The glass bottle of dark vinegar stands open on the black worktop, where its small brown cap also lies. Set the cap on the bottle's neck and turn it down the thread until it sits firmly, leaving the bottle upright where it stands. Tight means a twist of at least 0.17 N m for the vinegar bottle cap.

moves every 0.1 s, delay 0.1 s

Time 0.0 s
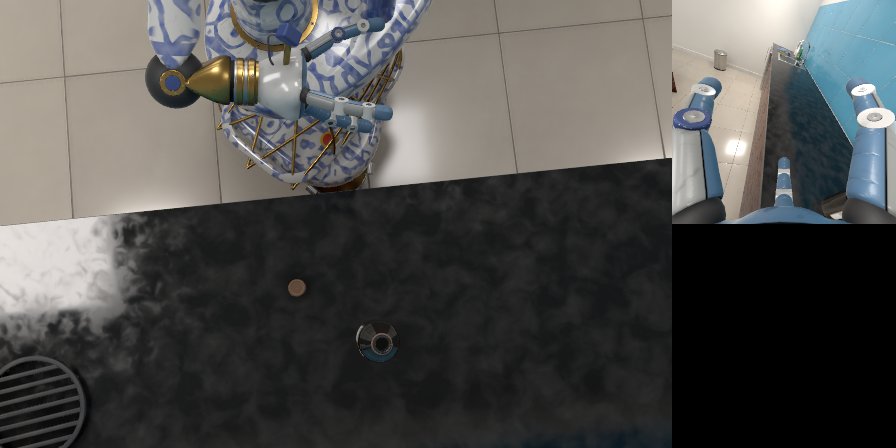C583 R510731323599513498496514401142t500418647i571541647m429541647e457694399

hold
R500502500
R500506500e500506500
R500512500e500513501
R500517500e500519501
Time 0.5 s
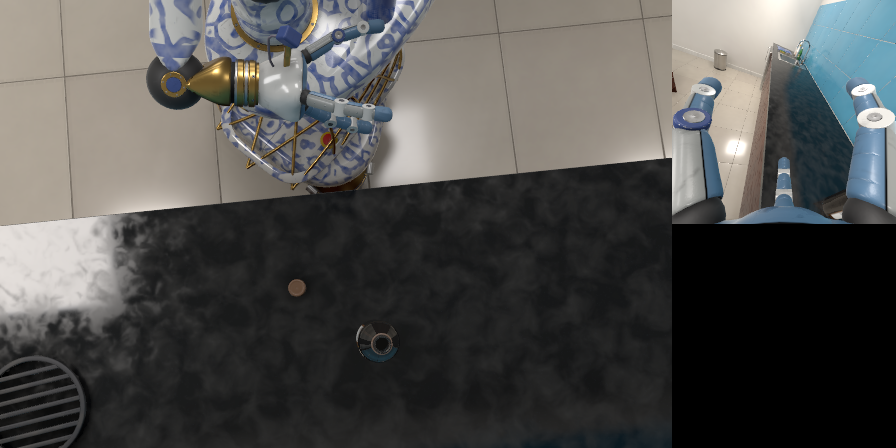C583 R511734323599513498496514401142t500418647i571541647m429541647e457696399

R500522500e500521499
R500527500e501521498
R500525500e501521498
R500521500e500521500
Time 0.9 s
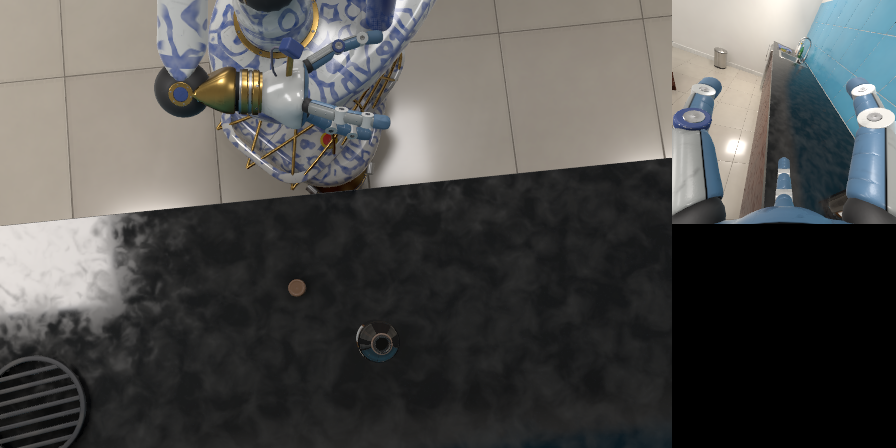C583 R511744323599513498496514401142t500418647i571541647m429541647e457705398

R500520500e500521500
R499521500e500521500
R499521500e500521500
R500521500e500521500
